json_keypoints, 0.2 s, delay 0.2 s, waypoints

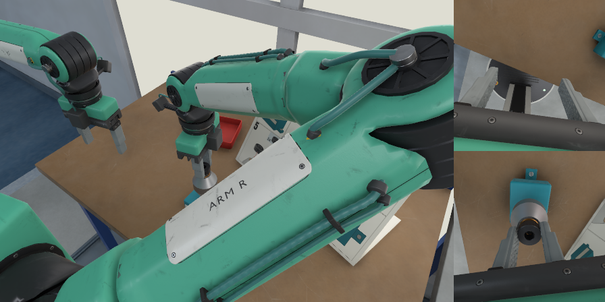R 448 -217 983, 0 -1 -100, 100 1 0, 29. L 407 7 1022, 0 0 -100, 0 -100 0, 82. Base. Camera 47 -446 1480, 66 28 -70, 37 -93 -2
{"right": {"points": [447.6, -216.3, 1103.4, 423.6, -217.4, 983.3, 472.5, -217.0, 983.5]}, "left": {"points": [407.1, 6.5, 1142.5, 406.9, -44.0, 1022.3, 406.8, 58.0, 1022.7]}, "base": [0.0, 0.0, 0.000]}

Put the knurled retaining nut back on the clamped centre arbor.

{"right": {"points": [447.8, -216.5, 1103.4, 435.9, -201.6, 983.4, 459.7, -232.4, 983.5]}, "left": {"points": [407.0, 7.4, 1142.6, 406.9, -43.6, 1022.6, 406.9, 58.5, 1022.7]}, "base": [-0.1, 0.1, 0.000]}
